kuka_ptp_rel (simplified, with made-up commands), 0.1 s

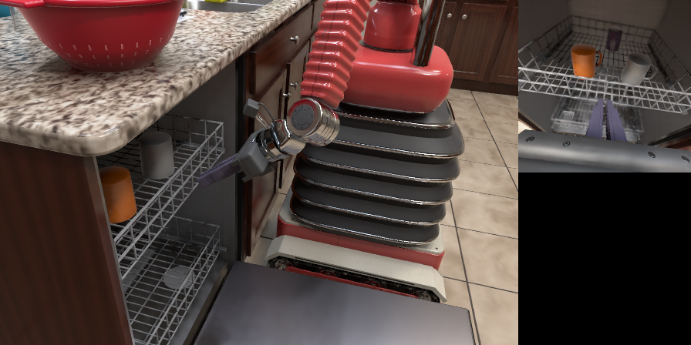R joints -79 66 82 -75 53 138, 358 615 69, 79 -1 -61, 0 -100 1, 7. Camera 58 1279 533, 23 -82 -52, -96 -28 3

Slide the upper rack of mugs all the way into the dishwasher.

PTP_REL {A1 0.71, A2 0.22, A3 -0.46, A4 -0.35, A5 -0.32, A6 -0.41}
GRIP(0.0)
